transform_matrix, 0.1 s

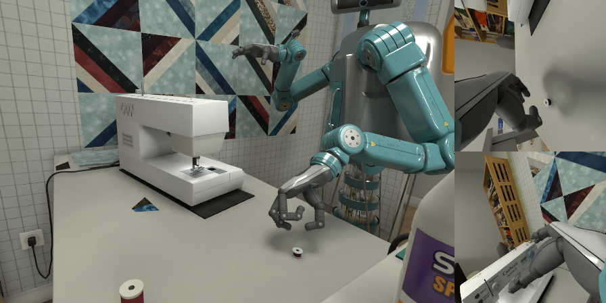R 459 51 425, 36 83 -43, 93 -27 27, 96, tips 15 -12 123, 21 106 124, 4 106 125. L 280 548 48, -11 61 -79, -99 -17 0, 14, tips 17 -27 107, 17 -68 107, 6 -43 74. Camera 340 1011 323, 19 -95 -25, -98 -20 3
right matrix: -0.105 0.925 0.365 0.459 0.493 -0.270 0.827 0.051 0.864 0.266 -0.428 0.425; gripper: 0.096; thumb: 0.015 -0.012 0.123; index: 0.021 0.106 0.124; middle: 0.004 0.106 0.125
left matrix: 0.129 -0.986 -0.105 0.280 -0.778 -0.167 0.606 0.548 -0.615 0.003 -0.789 0.048; gripper: 0.014; thumb: 0.017 -0.027 0.107; index: 0.017 -0.068 0.107; middle: 0.006 -0.043 0.074

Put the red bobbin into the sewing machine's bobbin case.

right matrix: -0.104 0.925 0.366 0.459 0.493 -0.271 0.827 0.051 0.864 0.266 -0.428 0.425
left matrix: 0.130 -0.986 -0.105 0.279 -0.778 -0.167 0.605 0.552 -0.614 0.003 -0.789 0.039
